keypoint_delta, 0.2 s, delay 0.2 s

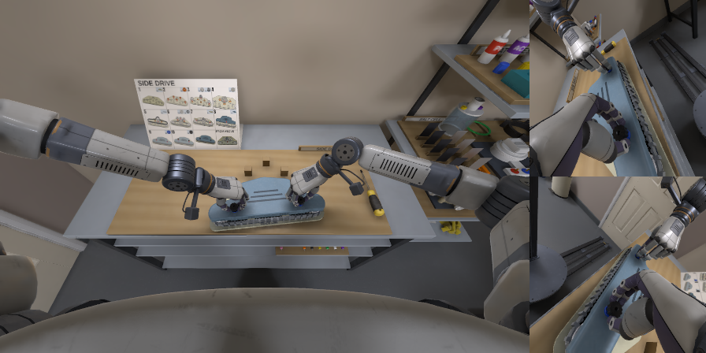R 119 568 310, 0 100 -1, -97 0 -23, 20, tips 13 27 124, 25 62 126, 6 63 125, -10 40 63, -21 39 57. L -98 568 285, 0 100 -1, -97 0 -23, 21, tips 17 -27 124, 23 -63 125, 6 -64 125, -10 -40 64, -21 -39 57. Base. Head 0 54. Camera 677, 0 81 58, 100 0 0

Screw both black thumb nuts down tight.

R500500500487499492514500508t504517495i498489496m500492497r500500496l500500496 L502499501512500510484501494t498485496i499507498m500506497r500500495l501499497 B500500500 E499500
